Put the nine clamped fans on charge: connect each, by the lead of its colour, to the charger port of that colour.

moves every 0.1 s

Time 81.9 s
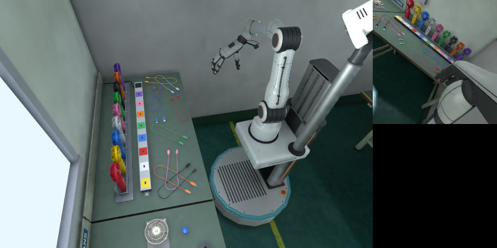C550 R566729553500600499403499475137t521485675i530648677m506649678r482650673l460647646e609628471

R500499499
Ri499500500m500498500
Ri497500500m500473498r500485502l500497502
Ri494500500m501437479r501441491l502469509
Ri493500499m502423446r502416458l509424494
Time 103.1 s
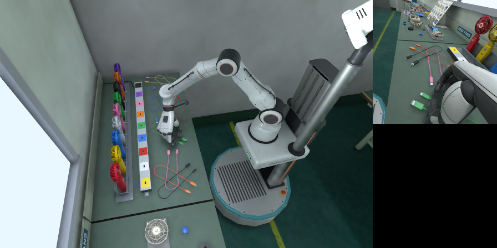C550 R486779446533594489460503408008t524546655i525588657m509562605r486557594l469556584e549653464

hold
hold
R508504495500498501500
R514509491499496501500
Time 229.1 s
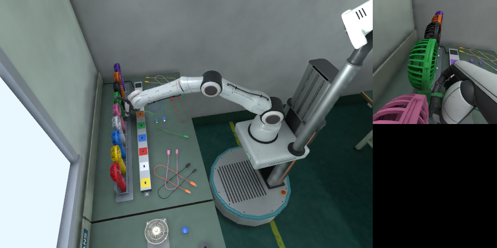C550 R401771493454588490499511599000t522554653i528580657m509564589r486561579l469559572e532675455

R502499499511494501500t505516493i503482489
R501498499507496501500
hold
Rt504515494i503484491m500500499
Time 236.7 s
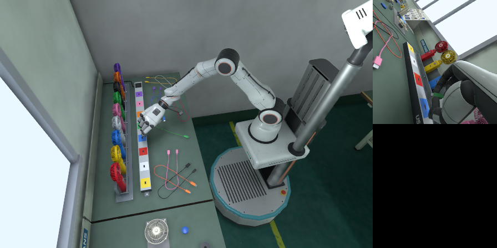C550 R438767447446582478471458414000t521553654i526580657m509565589r485562579l469559572e548655468

R505503492510485497500
R505503492510485497500
R505503492510486497500
R505503492511486497500
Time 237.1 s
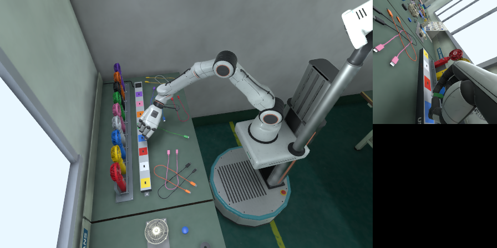C550 R441769444455587480490472404000t521553654i526580657m509565589r485562579l469559572e546657466

R506504491512486497500
R507506490512486497500
R507507489511487497500
R507510489509488496500
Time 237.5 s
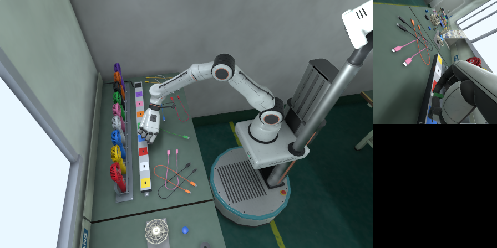C550 R444773440462592487510490401000t521553654i526580657m509565589r485562579l469559572e544658462

R508513489508491496500
R507517490504494497500
R505516493501498497500
R503510497
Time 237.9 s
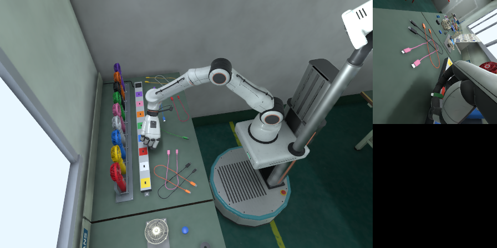C550 R446780436468594490519496402000t521553654i526580657m509565589r485562579l469559572e540662459

R502502499t502506497i502494497
Rt502504499i501496498
Rm500499500r500499500
Rm500499501r500499501
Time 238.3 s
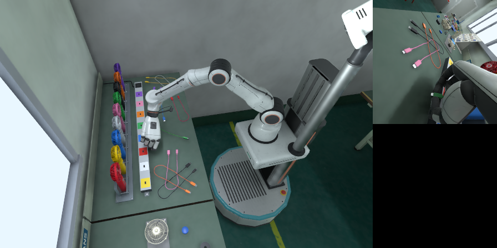C550 R447781436469594490519496402000t522552654i526581658m509564589r485561579l469559572e540662459

Rl501500501
hold
hold
hold
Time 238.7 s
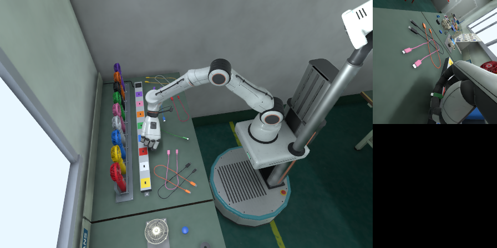C550 R447781436469594490519496402000t522552654i526581658m509564590r485561580l469559573e540662459

hold
hold
R500500500499500501500
R497504499498500507500t501507497i501493497
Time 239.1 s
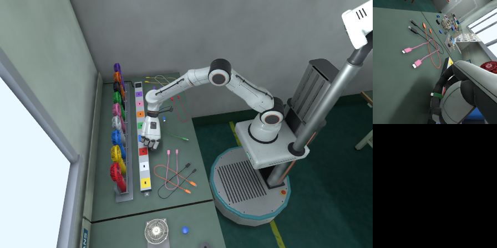C550 R447781436468594489519495402000t522552654i526581658m509564590r485561580l469559573e540662459

R495509498498500512500
R496509498498500509500t501508496i501492496m500500499r500500499
R498507499l500500499
R500504500t502507497
